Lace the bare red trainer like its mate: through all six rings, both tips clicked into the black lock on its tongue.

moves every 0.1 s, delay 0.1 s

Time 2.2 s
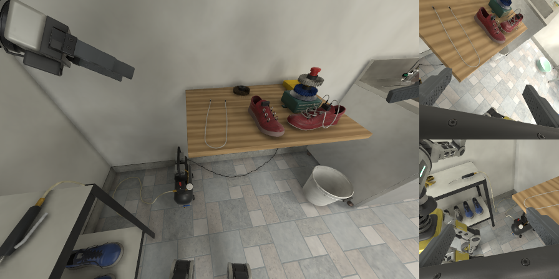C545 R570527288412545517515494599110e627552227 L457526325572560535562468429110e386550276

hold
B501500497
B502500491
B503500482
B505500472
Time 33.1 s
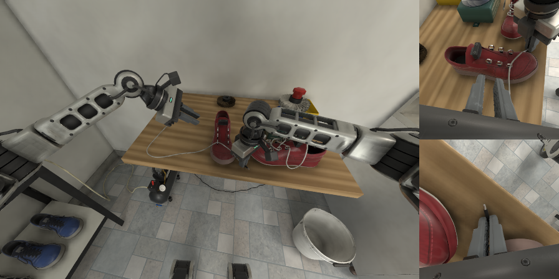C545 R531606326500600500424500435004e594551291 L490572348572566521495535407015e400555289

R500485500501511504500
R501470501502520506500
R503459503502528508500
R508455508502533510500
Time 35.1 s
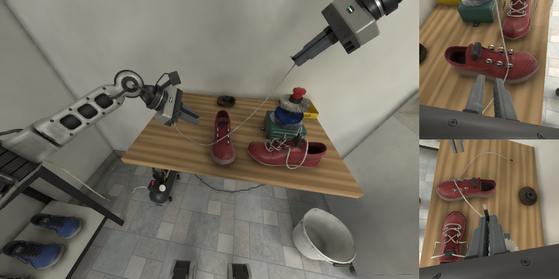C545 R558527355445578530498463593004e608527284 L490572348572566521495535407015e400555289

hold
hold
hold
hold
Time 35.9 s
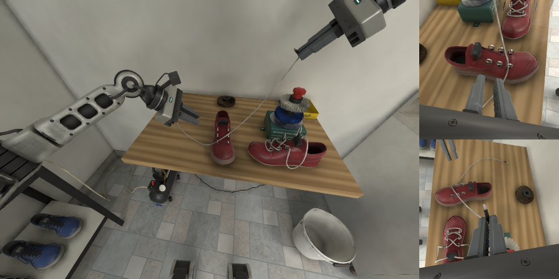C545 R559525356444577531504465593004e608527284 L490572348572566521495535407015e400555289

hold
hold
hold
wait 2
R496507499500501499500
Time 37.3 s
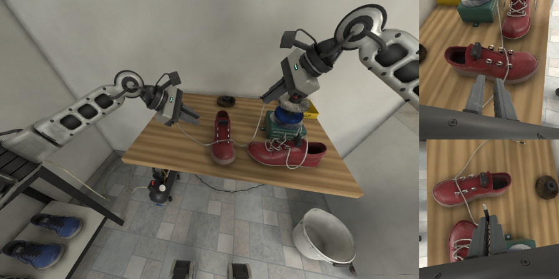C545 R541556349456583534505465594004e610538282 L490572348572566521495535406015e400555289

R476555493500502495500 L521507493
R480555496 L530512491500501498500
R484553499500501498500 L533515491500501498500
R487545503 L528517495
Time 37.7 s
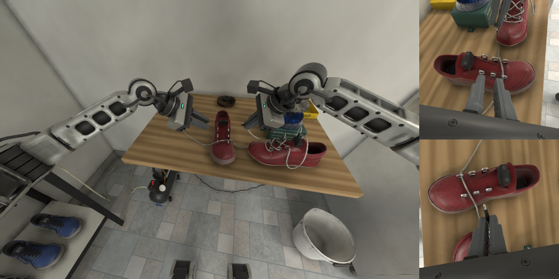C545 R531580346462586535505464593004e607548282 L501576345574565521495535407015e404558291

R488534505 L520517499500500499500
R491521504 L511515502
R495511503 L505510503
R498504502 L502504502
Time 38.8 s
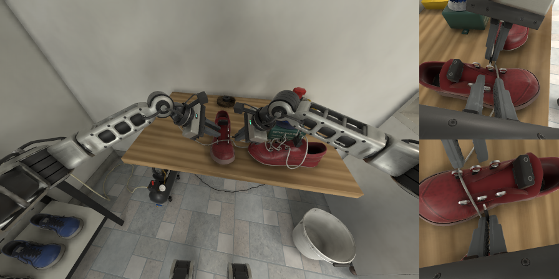C545 R526593348463586535505464593004e602555284 L508583345574564521496535407015e410563293

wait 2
R499499499
R497499499
R494497499 L504501500
R491496498499499500500 L508503501
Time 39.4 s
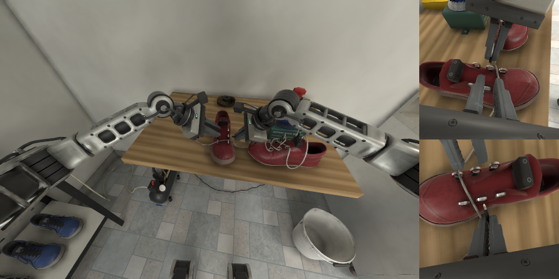C545 R526593348463586535505464593004e602555284 L508583345574564521496535407015e410563293

R490496498 L512505501
R491496499 L514506501
R494497499 L513507502
R496499500 L510507502
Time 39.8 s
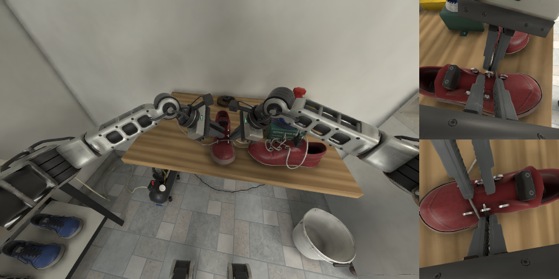C545 R522591347463586534504465594004e600554286 L513585345574564521496535407015e414564294

R498500500 L506507502
L504504501
L501502501
hold
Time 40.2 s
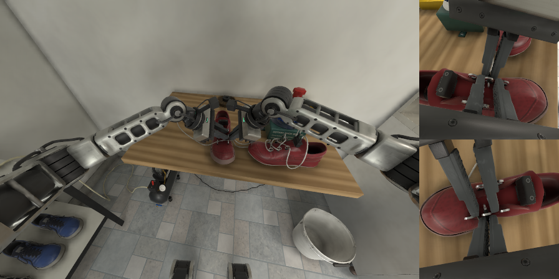C545 R521591347463586534504465594004e599554287 L516587346574564520496535407015e417565295

hold
L500500500500501500485
hold
L500499500500500500500
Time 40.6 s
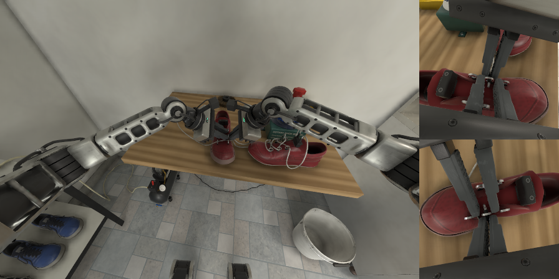C545 R521591347463586534504465594004e599554287 L516588346574564520495535407003e417565295

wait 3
L500500500
hold
R500501500
hold
hold
R500501500500500500511
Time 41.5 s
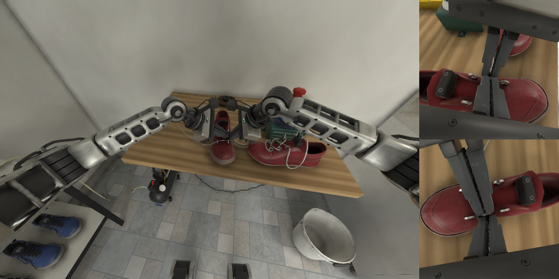C545 R521591347462586534504465594004e599554286 L516588346574564520495535407002e417565295

hold
hold
hold
R501498499 L499500500
R502496498 L497499500
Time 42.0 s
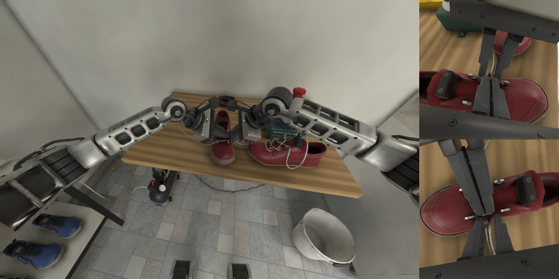C545 R521591347462586534504465594015e599555286 L516587346574564520495535407002e417565295

R502493498500500502500 L494498500
R501489497500499505500 L490496499
R500487497501497509500 L488494498
R499486498501494514500 L487493497
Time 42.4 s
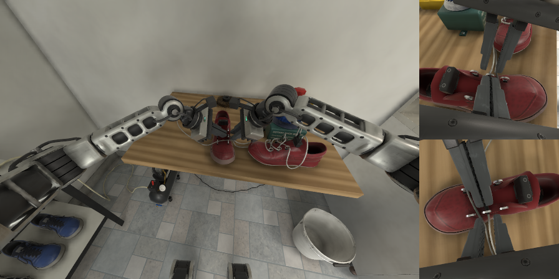C545 R522587346458584533505465594015e602554284 L513586346574564520495535407002e413564294

R498486499501493517500 L489490498500501499500
R497487499501494518500 L493485498500502496500
R496487499501494518500 L498481499499502493500
R496488499501493518500 L504481500499503490500
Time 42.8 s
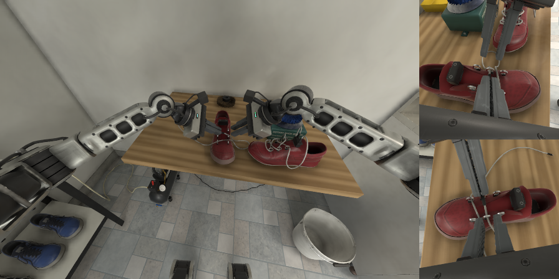C545 R521582345438573530505465594015e606556280 L509582345576562519495536407002e410563293

R497489500501494515500 L506485501500503491500
R499493501501496511500 L504492501500502494500
R498496500501498506500
R496500500 L501499500
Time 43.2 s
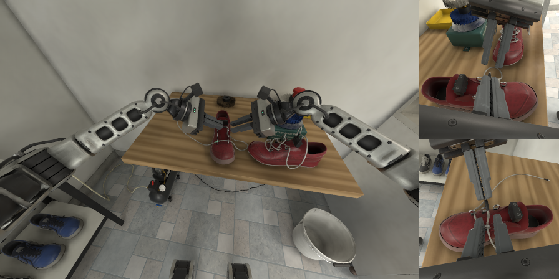C545 R520578345422557525505465593015e607560276 L510576345583553516495535407002e410564292

R494501501500500501500
R491504502
R491504502
R493503501
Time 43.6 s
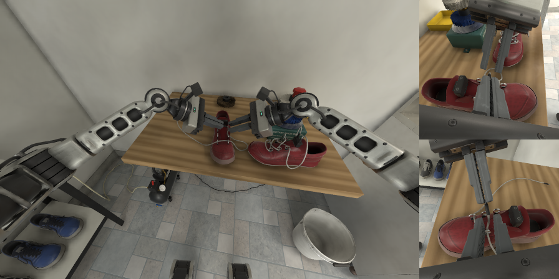C545 R517578346420555525505465593015e605561277 L511575345584552516496535407002e411564292

R496502501
hold
hold
R500500500500500500485
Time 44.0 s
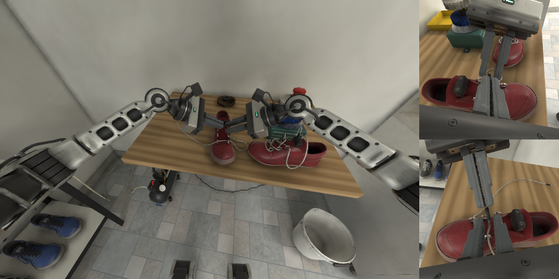C545 R515579346420555525505465593015e604562278 L511575345584552516496535407002e411564292

hold
hold
hold
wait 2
L500500500500500500513
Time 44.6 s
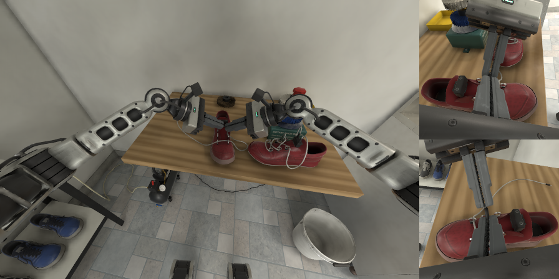C545 R515579346420555525505465593004e604562278 L511575345584552516495535407002e411564292

hold
hold
hold
L498500500
R500500500500500499500 L494500501
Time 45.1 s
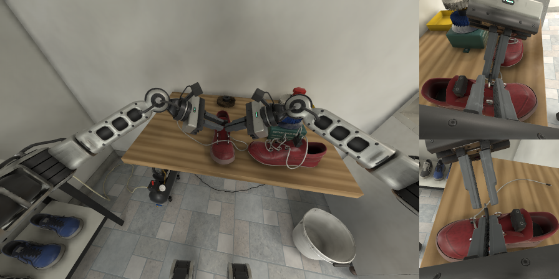C545 R515579346420555525505465593004e604562278 L511575345584552516495535407015e411564292

R500500500499501496500 L488500501501499501500
R500499501499503490500 L483501502502497502500
R501499502499506483500 L482503504505495503500
R501499503499509476500 L483506507509491506500
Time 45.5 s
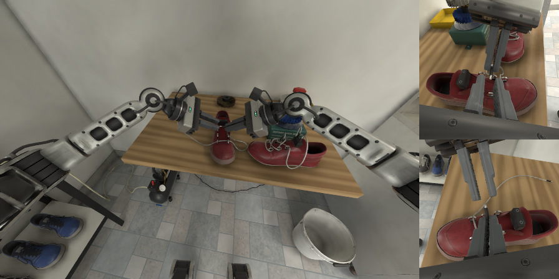C545 R515579346425560526504465594004e604560279 L506575346583553518497537407015e407563290

R502500504498511472500 L486507507511489508500
R502499505498511471500 L488506508512488508500
R503500505499511471500 L489506508511488508500
R503500505499511472500 L490505507510489507500
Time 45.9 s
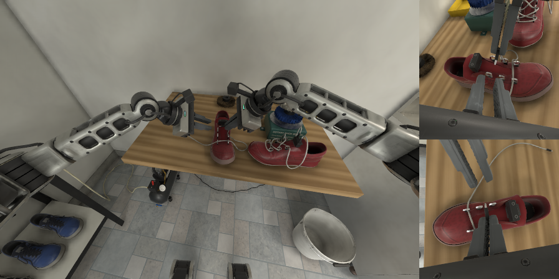C545 R516579348457584533505466594004e597549290 L500578349573557538506550414015e402562287

R502502504499509477500 L492504505508492506500
R501507505499506483500 L495502504505495503500
R501510505499503490500 L498501502503498502500
R501508504 L500500501501499501500
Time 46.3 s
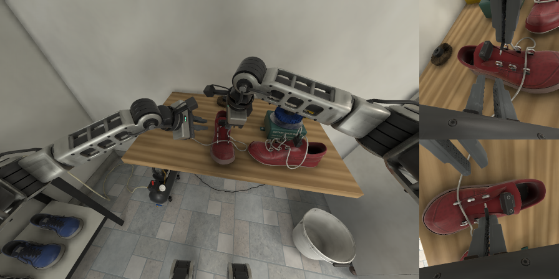C545 R517580350493593535505465594004e584542299 L496580351563557553511561421015e402564286

R501506502
R500503500
hold
hold
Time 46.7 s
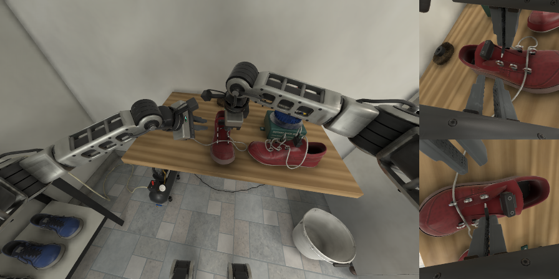C545 R517583351496594535505465594004e582542300 L496580351562557554512561422015e402564286

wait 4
R500499500
hold
hold
hold
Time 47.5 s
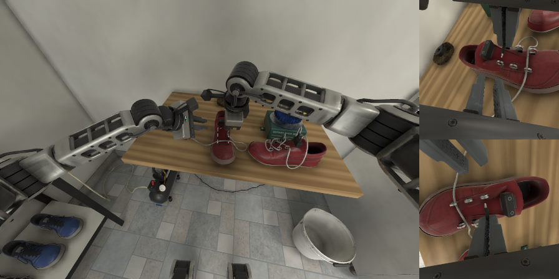C545 R517583351496594535505465594004e582542300 L496580351562557554512562422015e402564286

R499501501
R498502501500501499500 L500501500
R496504502 L502503501
R495505503501500501500 L505505501
R493506503501499503500 L510508502
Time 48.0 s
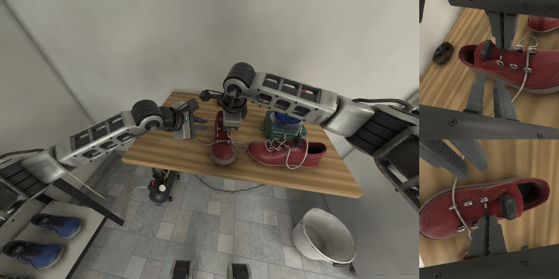C545 R515584352497594535505465594004e581542300 L497580352562557554512562422015e402564286

R493506503501498506500 L513511503
R492506503500497508500 L513513504
R493506502500496508500 L512512504
R495504501500497506500 L510511504
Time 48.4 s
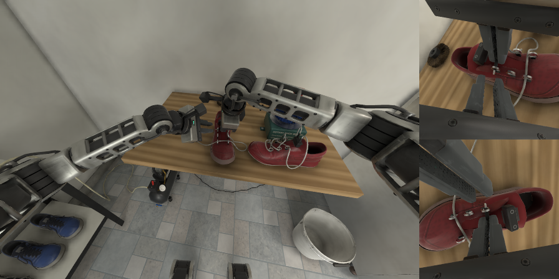C545 R512586353487593535505465593004e582545299 L502585353562557554512561422015e406567287

R498502501500499504500 L508509503
R499501501 L505506502
L503504501
hold
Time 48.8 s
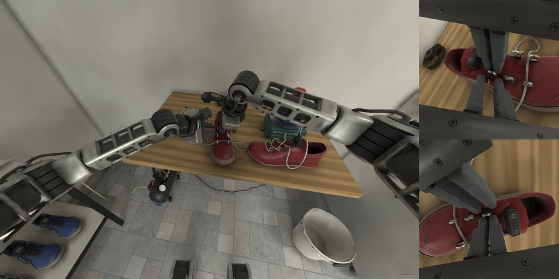C545 R511587353482592535505465594004e583547298 L505588354562557554512562422014e410569288

L501502501500500500500
L501502501500500500486
hold
hold
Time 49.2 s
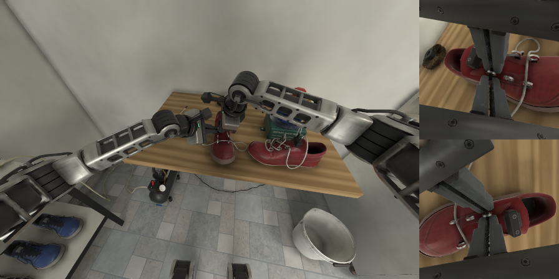C545 R511587353482592535505465594004e583547298 L505589354562557554512562422004e410569288

hold
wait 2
R500499500500499500511
hold
hold
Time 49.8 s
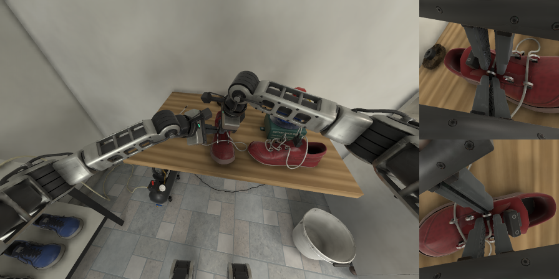C545 R511587353482592535505465594015e583547298 L505589354562557554512562422003e410569288

R501499499500500502500 L499500500500500501500
R501497499501499504500 L498501500500499502500
R503493498501497508500 L496500501500498505500
R505489496500495512500 L494500501501497508500
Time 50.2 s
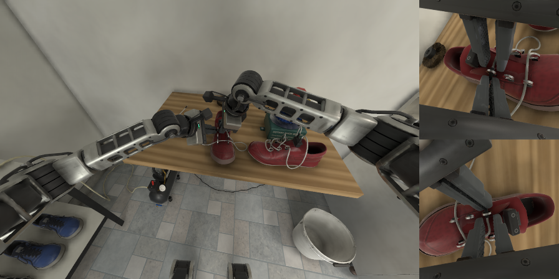C545 R511586353478591536505464593015e584547298 L505589354560558555511562422004e410569288

R508483494500494515500 L493500501501496511500
R510477494501494516500 L493500500501495513500
R512473493501494517500 L492499500501495514500
R513472493501494517500 L489498500500494514500
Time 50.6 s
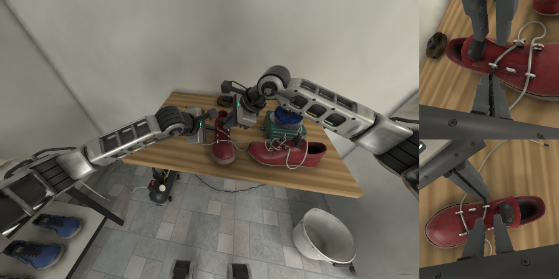C545 R515578351456583534505465593015e595549292 L502589355546566559505564424004e412567291

R513472493501493517500 L486494500499495513500
R512471493501493517500 L482490499498496512500
R510475494501494514500 L478483500496497509500
R508481495501496511500 L473476501494498506500
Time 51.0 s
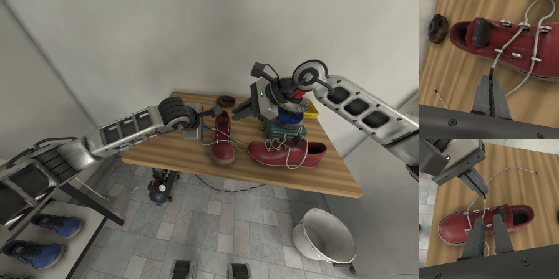C545 R521565348433568530505464593015e605550283 L495586354529574560498563423004e414563295

R505489497500497507500 L471471504493499504500
R502496499 L471468507492499503500
R500499500 L472467509491499503500
L472468510491499503500
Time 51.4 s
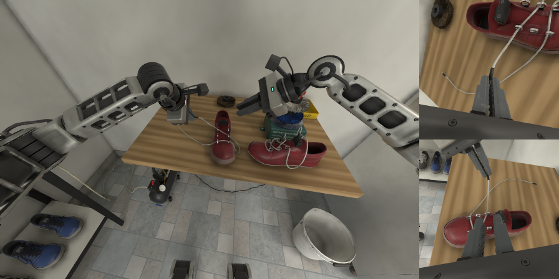C545 R523561347427563527504464593015e608551280 L483573356523582552497554416004e410554297

L472468510492499503500
L472468510492499503500
L472468510492499503500
L474470510492499503500
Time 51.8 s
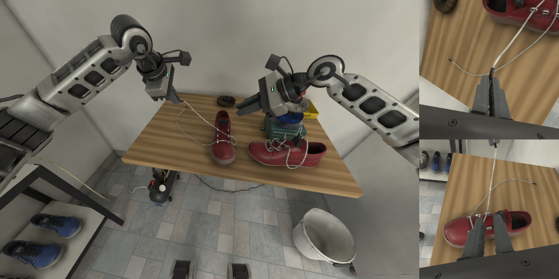C545 R523561346427563527504464593015e608551280 L470559361519589541496543410004e408543299

L479475508494499502500
L486483505496499502500
L492492502
hold
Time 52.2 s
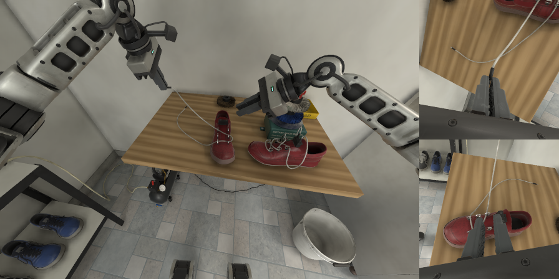C545 R523561346427563527504464593015e608551280 L462550364516593534496535407004e409535301

L499500500500500500500
hold
hold
L504501500500501499500
L508504499499501497500
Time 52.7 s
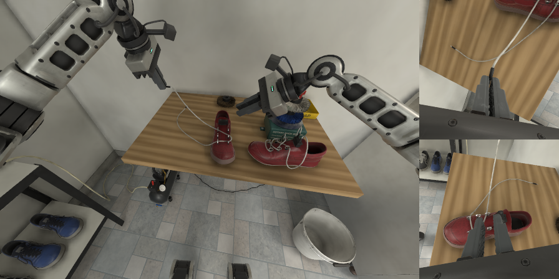C545 R523561346427563527504464593015e608551280 L462549363515593534495535406004e409535301

L518509496497502494500
L528514493496503490500
R499500501 L536517491496504486500
R498500501 L539519490495504485500
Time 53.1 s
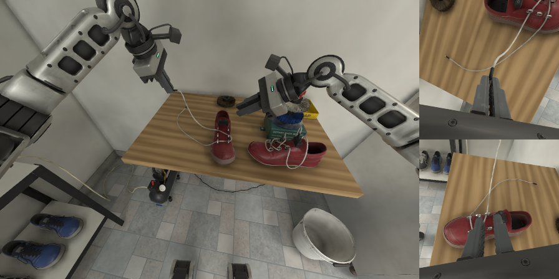C545 R523561346427563527504464593015e608551280 L469553362525592530496532405004e411538302

R492500503497501498500 L541520489495504485500
R484501506494502495500 L542519489495505484500
R476502509493503492500 L540519490495505485500e514526499
R472502511492503491500 L536518491495504486500
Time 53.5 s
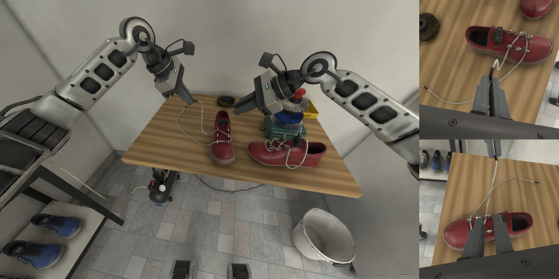C545 R519561348429566525504468595015e604549284 L487561357547586521496526404004e415547302

R476501510492503492500 L529514492496503489500
R483501506494502494500 L519509495497502492500
R490502503497501497500 L511505497
R494503502 L504502499500501498500
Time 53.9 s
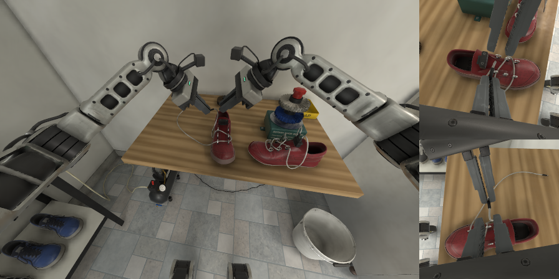C545 R509562352439576520505478598015e593544294 L500567354561578514495521402004e420555301

R495507502
R492511503 L499500500500500500500
R491510503 L500500500
R494507502
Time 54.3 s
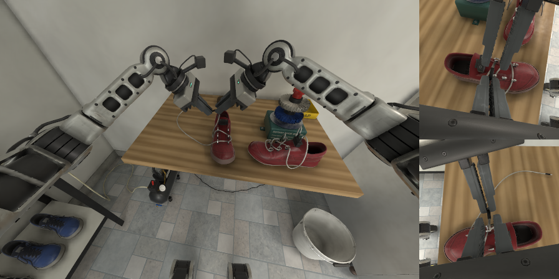C545 R506565353439577519505479598015e590545296 L501568354563577513495521402004e420556301

R497504501
hold
hold
R500500500500500500485
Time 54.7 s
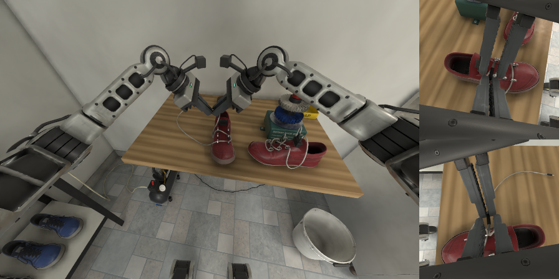C545 R504567353439577520505479598015e588546296 L501568354562577513495521402004e420556301

hold
hold
hold
hold
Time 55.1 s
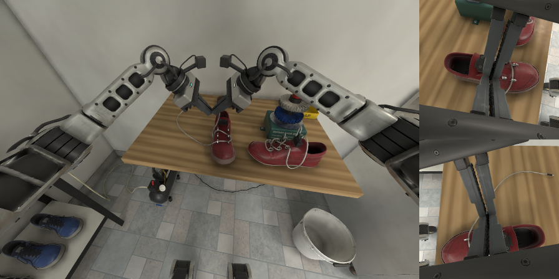C545 R504567353439577520505479598004e588546296 L501568354562577513495521402004e420556301

hold
hold
L500500500500500500511
hold
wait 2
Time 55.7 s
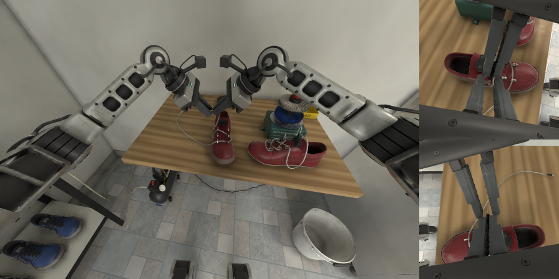C545 R504567353439577520505479598004e588546296 L501568354562577513495521402015e420556301

L499500500
L495500500
R500500500501499499500 L490500500
R501500501503497495500 L484501499501500498500
R502501502506493490500 L480502498502501494500
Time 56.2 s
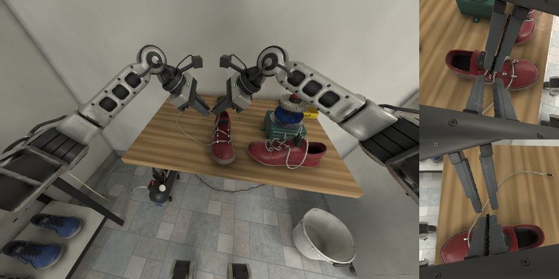C545 R504567353440577520504478597004e588546296 L498568354563577513495521402015e418556300

R503502504510488484500 L479503495503503489500
R504502506513484478500 L480503493505504486500
R506502507515481475500 L481504492506505484500
R506501507515480474500 L482504492506505484500
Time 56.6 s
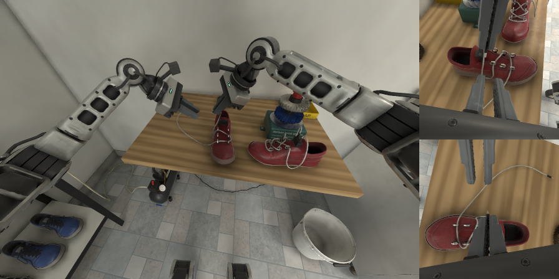C545 R506568355458588523477465591004e584540299 L489569351575564515495528404015e409562292

R506502507513480473500 L485503493505504486500
R506502507511479472500 L489502495504503489500
R506502507508478472500 L494501497502502493500
R506502507505478472500 L498501498
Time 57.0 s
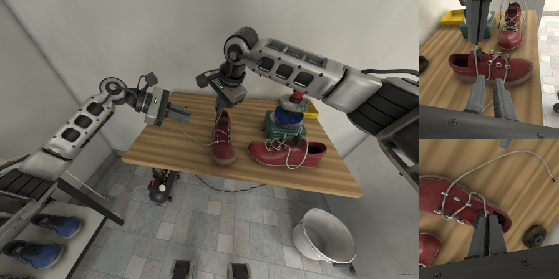C545 R509569358487594531437468571004e577531303 L483570349587548514496535407015e403569283

R505503507504479472500
R505505506503481475500 L500500500
R504509504502486482500
R502511503502492489500
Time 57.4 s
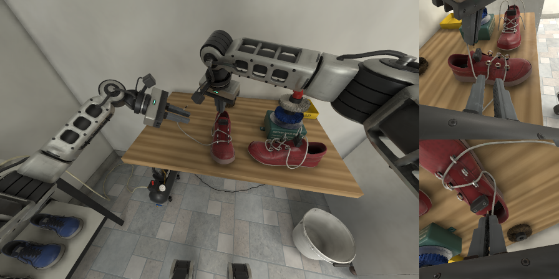C545 R511570361513592536412494546004e566525305 L483570349587547514496535407015e403570282

R501510501501497495500
R500508500500499499500
hold
hold
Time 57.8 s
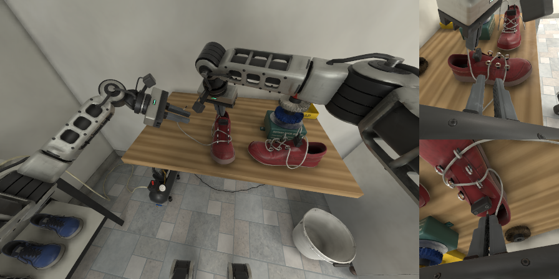C545 R511574362518591538409500542004e564526305 L483570349587547514496535407015e403570282

hold
R500502500
R500503500
R500506500
R500508500
